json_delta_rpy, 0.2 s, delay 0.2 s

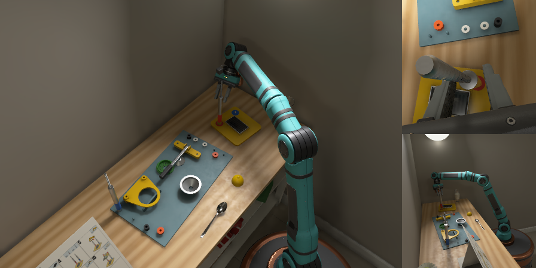R 793 -7 199, -29 49 -82, 86 51 0, 36. Base. Camera -181 640 1347, 56 -31 -77, -49 -87 0

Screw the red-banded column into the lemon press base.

{}
